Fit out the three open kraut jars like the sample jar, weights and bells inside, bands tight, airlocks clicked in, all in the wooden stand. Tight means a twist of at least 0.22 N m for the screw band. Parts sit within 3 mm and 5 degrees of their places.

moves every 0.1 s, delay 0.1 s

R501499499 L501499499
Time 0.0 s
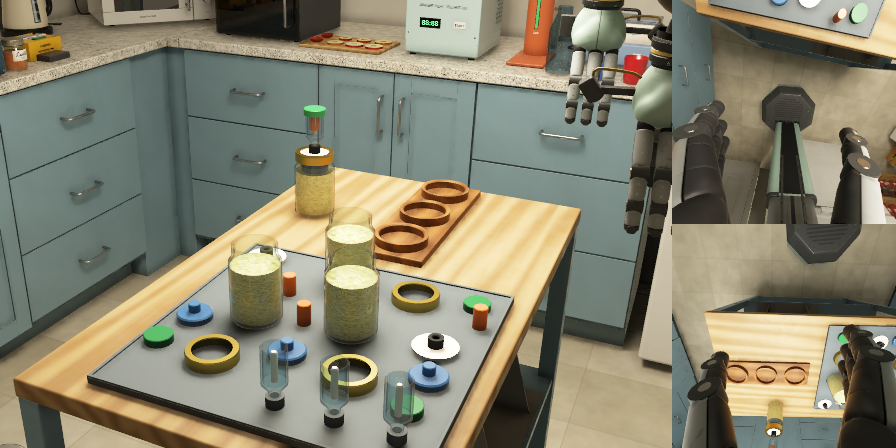C524 R598586558501600500467500406126t500425645i523574647m500574647r477574647e669491572 L587585457501600500533500594126t500576645i523426647m500426647r477426647e581488386

R501496499 L501497499
R501489499e498491499 L501490499e500491500
R501481498e497482499 L501481498e500483500
R501477498e497478499 L501477498e499479500
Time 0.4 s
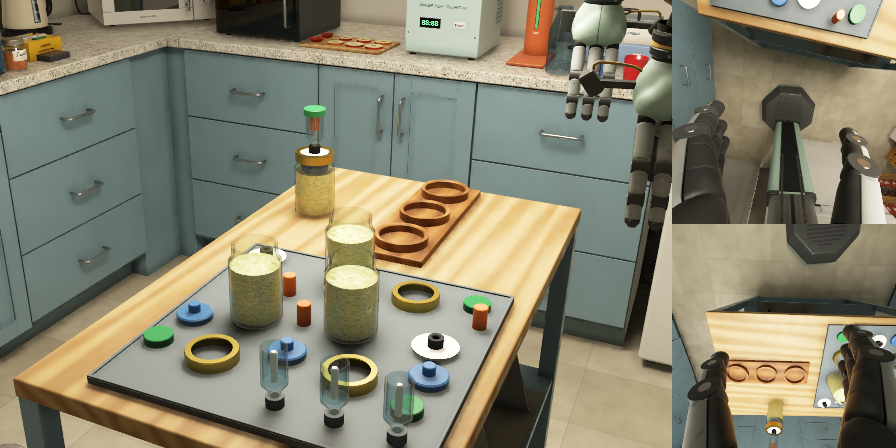C524 R598582558501600500467500406126t500425645i523574647m500574647r477574647e669489572 L587582457501600500533500594126t500576645i523426647m500426647r477426647e581487386

R501478498e497480499 L501479498e499481501
R501483499e496483500 L501484499e498484502
Re496490500 L501492499e498491502
hold
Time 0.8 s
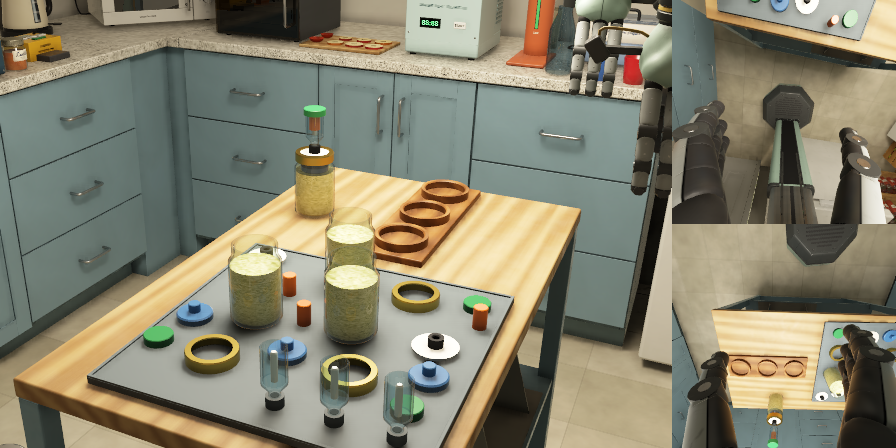C524 R598575558501600500467500406126t500425645i523574647m500574647r477574647e669480572 L587575457501600500533500594126t500576645i523426647m500426647r477426647e581478386

hold
hold
hold
hold
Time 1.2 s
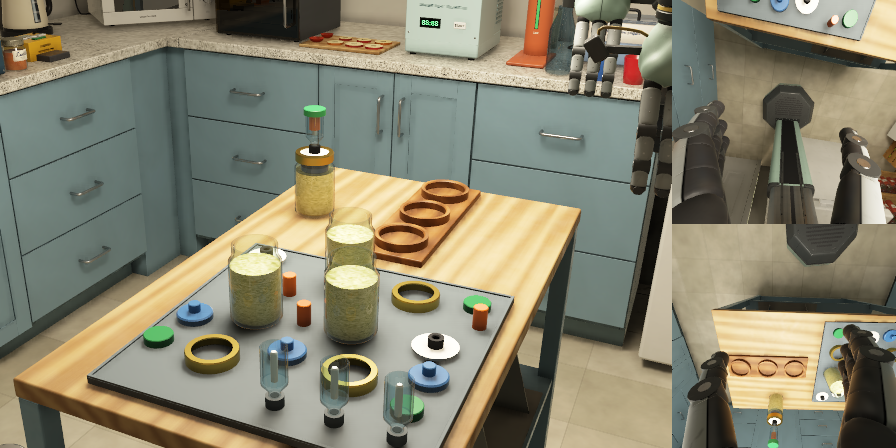C524 R598575558501600500467500406126t500425645i523574647m500574647r477574647e668480572 L587574457501600500533500594126t500576645i523426647m500426647r477426647e581477386

B502496498
B506489495
B511481491
R500501504 B515473487
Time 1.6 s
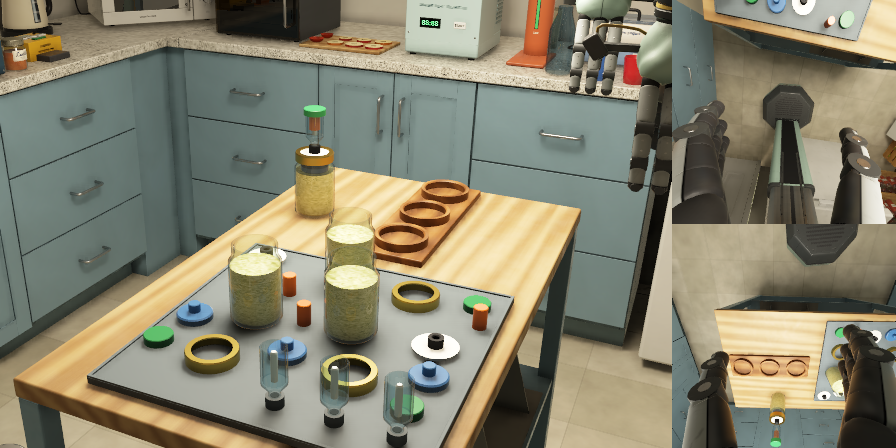C524 R599574561501600500466500406126t500425645i523574647m500574647r477574647e669480574 L587574460501600501534499594126t500576645i523426647m500426647r477426647e580477389

B519464483
B523457480
B526452477
B529447474
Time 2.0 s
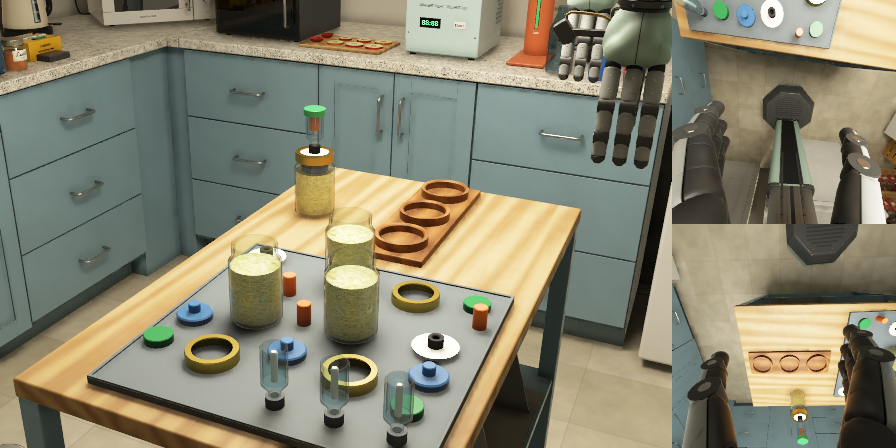C524 R602575584501600500461500408126t500425645i523574647m500574647r477574647e672480591 L585575485501600500539499592126t500576645i523426647m500426647r477426647e575477411

B530444473
B532441472
B532439471
B533438471
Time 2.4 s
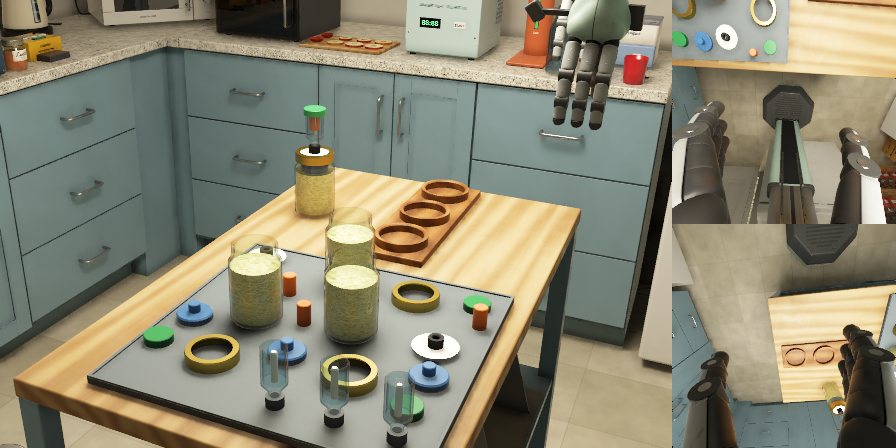C524 R610574619501600500454500411126t500425645i523574647m500574647r477574647e681479619 L584574521501600500547500588126t500576645i523426647m500426647r477426647e569477447

B532440472
B531441472
B529444473
B527450476
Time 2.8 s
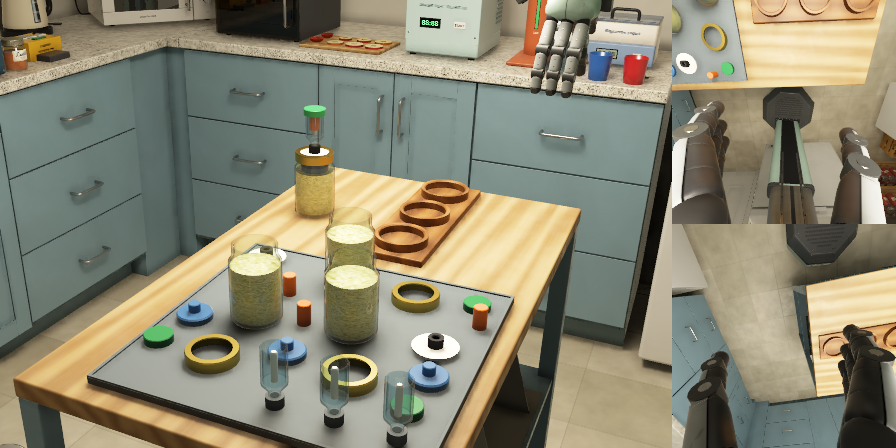C524 R622575655501600499446500416126t500425645i523574647m500574647r477574647e693479648 L588574559501600500554500584126t500576645i523426647m500426647r477426647e566477486

B524455478
B521462482
B517469485
B513477488
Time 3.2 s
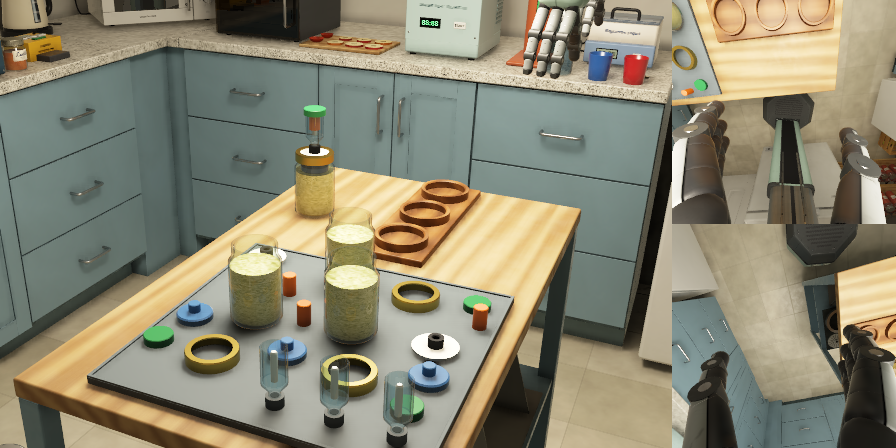C524 R632575679500600499441500419126t500425645i523574647m500574647r477574647e703479670 L593574586501600499559500581126t500576645i523426647m500426647r477426647e566477516

B509484492
hold
hold
hold
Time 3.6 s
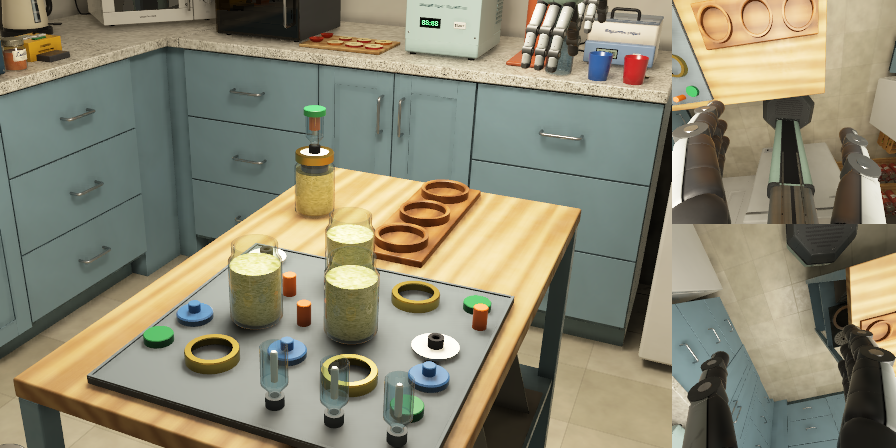C524 R636575687500600499439500420126t500425645i523574647m500574647r477574647e707479677 L594574594501600499561500580126t500576645i523426647m500426647r477426647e566477527

hold
hold
hold
hold
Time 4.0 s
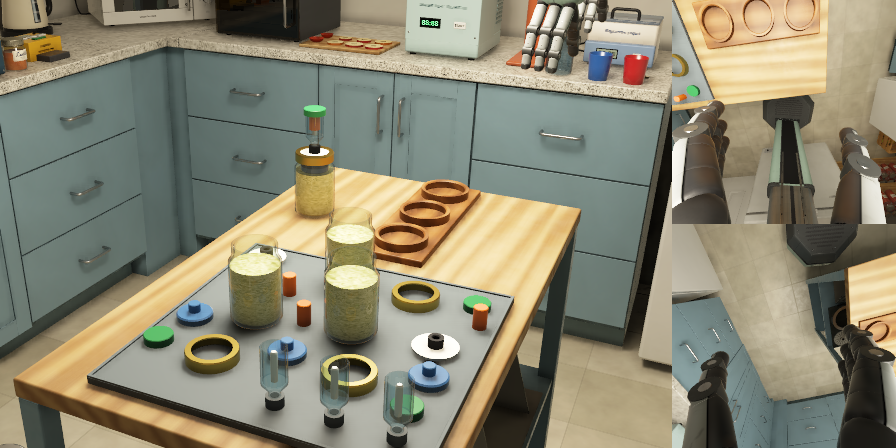C524 R635574685501600500440500420126t500425645i523574647m500574647r477574647e707479677 L594574593501600500561500580126t500576645i523426647m500426647r477426647e566477527

hold
hold
hold
L494499497t500499500i500501500m500501500r500501500
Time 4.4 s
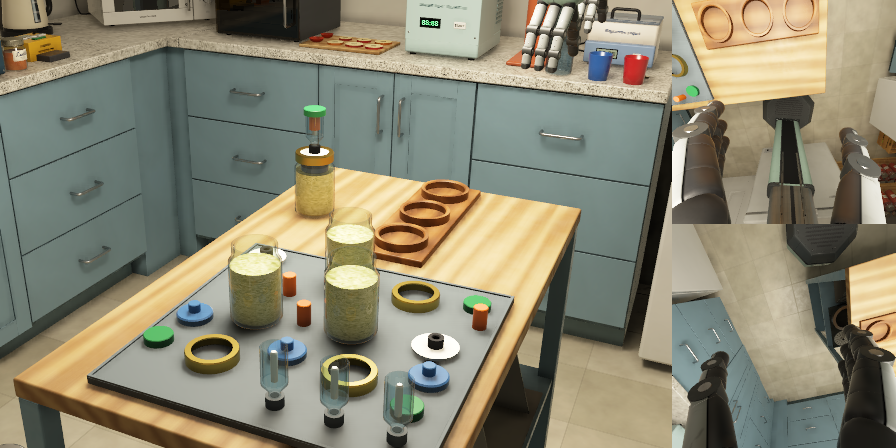C524 R636575686501600499440500420126t500425645i523574647m500574647r477574647e707479677 L594574593501600500561500580126t500576645i523426647m500426647r477426647e566477528

L486500496t500495500i500505500m500505500r500505500
L476500494t500492500i500508500m500508500r500508500
L468499491t500490500i500510500m500510500r500510500
L459499487t500490500i500510500m500510500r500510500
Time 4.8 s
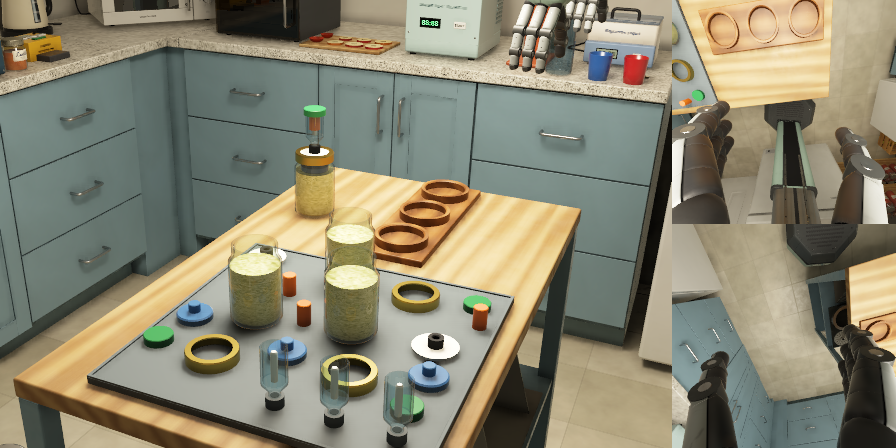C524 R636575686501600499440500420126t500425645i523574647m500574647r477574647e707479677 L586575592501600500561500580119t500569645i523433647m500433647r477433647e565478525

L452499483t500492500i500510500m500510500r500510500
L450499480t500493500i500510500m500510500r500510500
L452499479t500494500i500504500m500504500r500504500e497503479
L453499477500501501500t500493500i500504500m500504500r500504500
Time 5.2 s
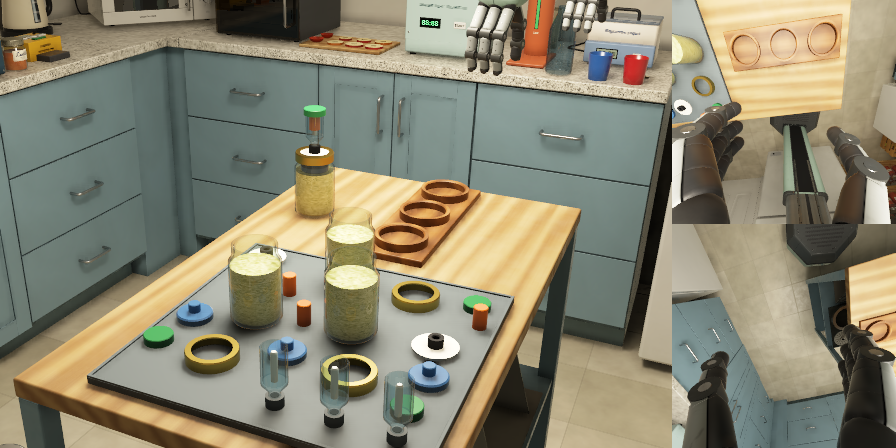C524 R635575686501600499440500420126t500425645i523574647m500574647r477574647e707480677 L566575585501600500561499580097t500560646i523445647m500445647r477445647e562481514

L453499475t500499500i500501500m500501500r500501500
L455501472t500495501i500506500m500506500r500506500
L455503470t500501499i500502500m500502500r500502500
L457505468t500498499
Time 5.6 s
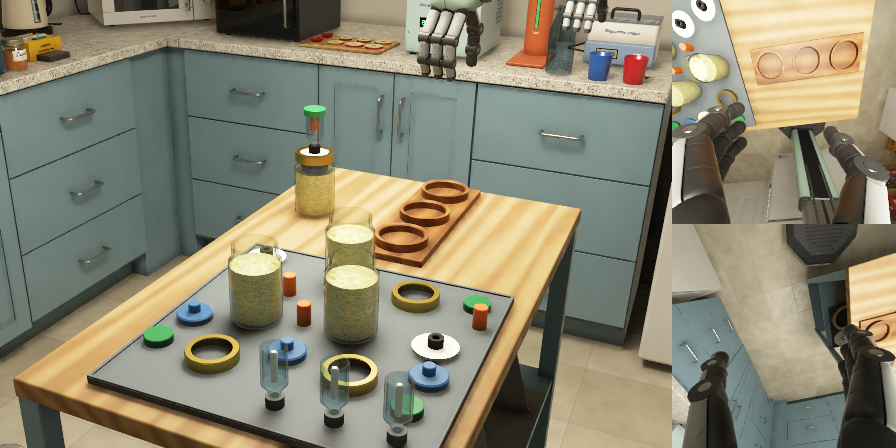C524 R635575686501600499440500420126t500425645i523574647m500574647r477574647e707480677 L545575574501600500562500579089t500556646i523449647m500449647r477449647e561483505

L459507466t500497499i500502500m500502500r500502500e498507484
L462510465t500488500i500506500m500506500r500506500e498508485
L465513465t500498500i500499500m500499500r500499500e497511485
L467518463i500498500m500498500r500498500e497512486
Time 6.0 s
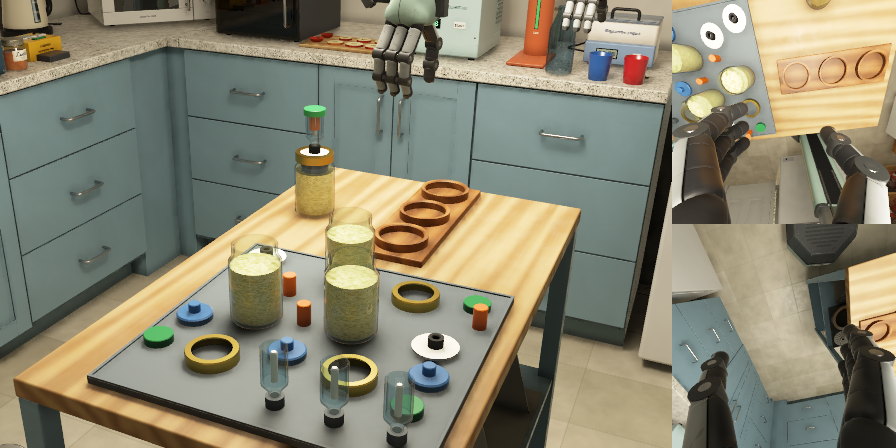C524 R635574686501600500440500420126t500425645i523574647m500574647r477574647e707479677 L527579560501600500561500579080t500550645i523452647m500452647r477452647e560487496

L468521462
L472524464500501501500e494520486
L475528464e493525485
L478534466e493526488
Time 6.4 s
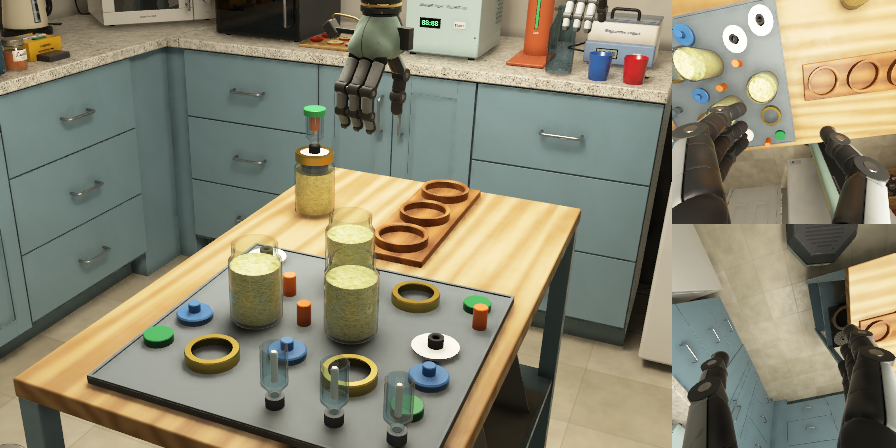C524 R635574686501600500440500420126t500425645i523574647m500574647r477574647e707479677 L513589544500600500562500578085t500552645i523450647m500450647r477450647e558493489

L481537470e493529491
L488536479e493528494
L494534487e494525497
L498525495e495518501
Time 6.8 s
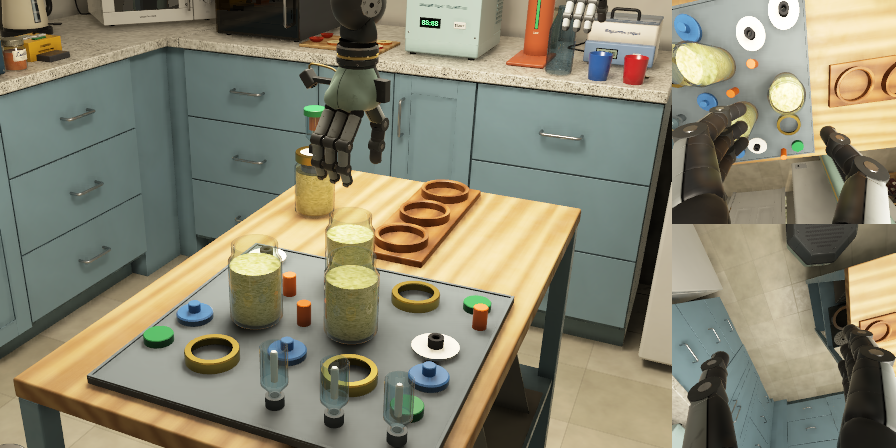C524 R635574685501600500440500420126t500425645i523574647m500574647r477574647e707480677 L506605533500600500562500578085t500552645i523450647m500450647r477450647e556505484

L500517498
L501507500
hold
L502499500
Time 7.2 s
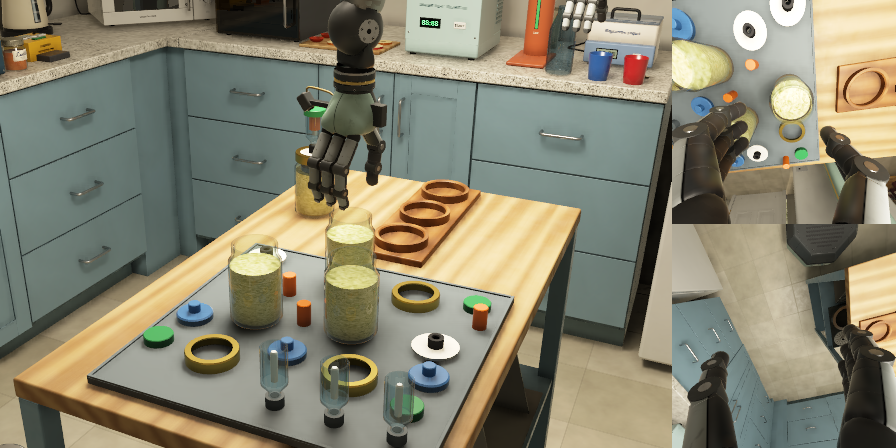C524 R635574686501600500440500420126t500425645i523574647m500574647r477574647e707479677 L505612532500600500562500578085t500552645i523450647m500450647r477450647e554511483

hold
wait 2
L502498500
hold
L502498500
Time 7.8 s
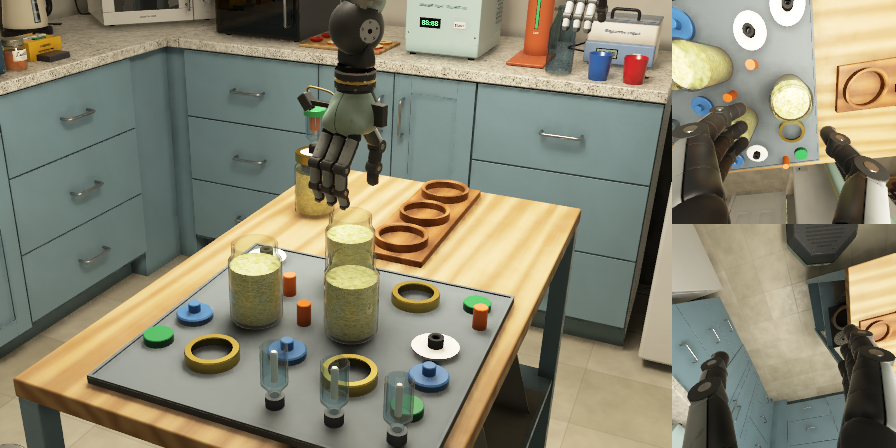C524 R635574685501600500440500420126t500425645i523574647m500574647r477574647e707479677 L505611532500600500562500578085t500552645i523450647m500450647r477450647e554511483

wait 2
L501500505
L500501509500501500500
L500502509
L500504506
